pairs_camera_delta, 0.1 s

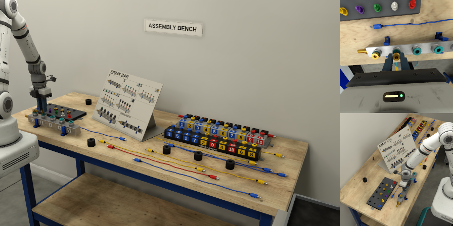R -667 -20 1735, -1 93 37, 88 19 -43, 20. Base. Camera 741, 1 -93 -38

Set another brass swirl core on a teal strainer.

position x=+0 y=+1 z=+1 grip=-10 | base forward=+0 left=+0 turn_left=+0.0
